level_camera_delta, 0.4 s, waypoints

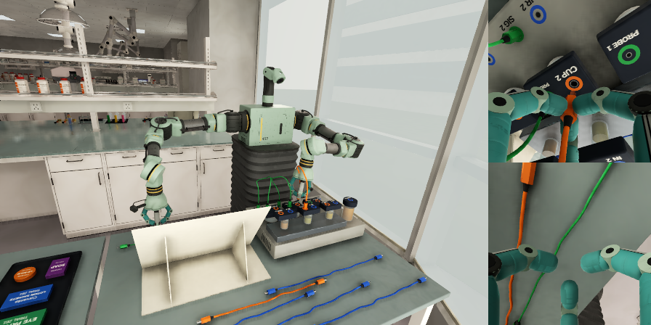R -335 584 844, 0 100 0, -34 0 94, 26, tips 0 -21 133, 18 10 132, -18 10 132. L 267 501 979, -12 99 -7, 95 14 28, 8, tips 0 12 131, 9 -6 132, -11 -7 132. Base. Camera 658, 1 33 94, 100 -4 0

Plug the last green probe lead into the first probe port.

R500532498500504500501t500500500i500500500m500500500 L502510502502500499492t500485487i480508484m520510485 B500500500
